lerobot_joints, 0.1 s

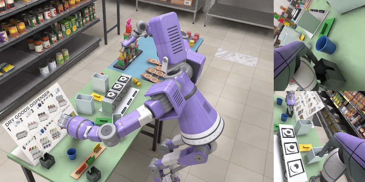R joints 125 66 -75 100 105 -73 -15, 518 -243 311, 0 0 -100, 64 77 0, 35, tips 15 12 124, 15 81 125, 6 44 74, -10 40 66. L joints 84 56 -60 66 112 -69 -105, 564 329 53, 30 -2 -95, 8 100 0, 37, tips 15 -10 125, 15 -79 125, 6 -43 74, -10 -40 66. Torso joints 389. Base. Camera -240 1123 1248, 34 -69 -63, -89 -46 3
{"right_j1.pos": 124.5, "right_j2.pos": 66.2, "right_j3.pos": -75.4, "right_j4.pos": 100.1, "right_j5.pos": 105.5, "right_j6.pos": -72.7, "right_j7.pos": -15.2, "right_grip.pos": 36, "right_thumb_x.pos": 14.7, "right_thumb_y.pos": 12.4, "right_thumb_z.pos": 124.2, "right_index_x.pos": 15.4, "right_index_y.pos": 80.7, "right_index_z.pos": 125.2, "right_middle_x.pos": 6.2, "right_middle_y.pos": 43.7, "right_middle_z.pos": 74.3, "right_ring_x.pos": -10.2, "right_ring_y.pos": 40.2, "right_ring_z.pos": 66.0, "left_j1.pos": 84.2, "left_j2.pos": 55.9, "left_j3.pos": -59.6, "left_j4.pos": 65.6, "left_j5.pos": 112.2, "left_j6.pos": -69.3, "left_j7.pos": -104.8, "left_grip.pos": 38, "left_thumb_x.pos": 14.9, "left_thumb_y.pos": -9.6, "left_thumb_z.pos": 124.5, "left_index_x.pos": 15.0, "left_index_y.pos": -79.1, "left_index_z.pos": 125.1, "left_middle_x.pos": 6.4, "left_middle_y.pos": -43.4, "left_middle_z.pos": 73.9, "left_ring_x.pos": -10.3, "left_ring_y.pos": -40.5, "left_ring_z.pos": 66.0, "t1.pos": 389.0, "forward.pos": 0.0, "left.pos": 0.0, "turn_left.pos": 0.0}

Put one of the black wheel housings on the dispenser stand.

{"right_j1.pos": 124.5, "right_j2.pos": 66.2, "right_j3.pos": -75.4, "right_j4.pos": 100.2, "right_j5.pos": 105.4, "right_j6.pos": -72.7, "right_j7.pos": -15.2, "right_grip.pos": 36, "right_thumb_x.pos": 14.8, "right_thumb_y.pos": 11.9, "right_thumb_z.pos": 124.2, "right_index_x.pos": 15.4, "right_index_y.pos": 80.2, "right_index_z.pos": 125.2, "right_middle_x.pos": 6.2, "right_middle_y.pos": 43.8, "right_middle_z.pos": 73.9, "right_ring_x.pos": -10.2, "right_ring_y.pos": 40.2, "right_ring_z.pos": 66.1, "left_j1.pos": 84.2, "left_j2.pos": 55.9, "left_j3.pos": -59.6, "left_j4.pos": 65.6, "left_j5.pos": 112.2, "left_j6.pos": -69.3, "left_j7.pos": -104.8, "left_grip.pos": 20, "left_thumb_x.pos": 15.9, "left_thumb_y.pos": -22.4, "left_thumb_z.pos": 123.5, "left_index_x.pos": 16.0, "left_index_y.pos": -67.0, "left_index_z.pos": 124.1, "left_middle_x.pos": 6.4, "left_middle_y.pos": -43.4, "left_middle_z.pos": 70.9, "left_ring_x.pos": -10.3, "left_ring_y.pos": -40.5, "left_ring_z.pos": 63.0, "t1.pos": 389.0, "forward.pos": -0.2, "left.pos": 0.1, "turn_left.pos": 0.0}
